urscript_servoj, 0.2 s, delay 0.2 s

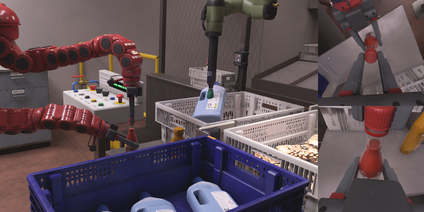R joints 12 6 -31 19 -21 -18 -44, 715 129 79, 71 49 -50, 57 -82 1, 44. L joints 24 34 -19 2 7 -36 35, 708 124 184, 1 0 -100, -33 94 0, 27. Torso joints 664. Camera 1065 -1096 570, -19 95 -25, 98 20 2
servoj([0.2036, 0.1131, -0.5383, 0.3393, -0.3603, -0.3182, -0.7674]) # right
rq_move(114) # right
servoj([0.4228, 0.5859, -0.3306, 0.0414, 0.1178, -0.6233, 0.6044]) # left
rq_move(170) # left
set_torso([0.664])

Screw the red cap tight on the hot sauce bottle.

servoj([0.2089, 0.1160, -0.5382, 0.3366, -0.3641, -0.3206, -0.7534]) # right
rq_move(146) # right
servoj([0.4178, 0.5869, -0.3275, 0.0365, 0.1166, -0.6205, -0.3707]) # left
rq_move(255) # left
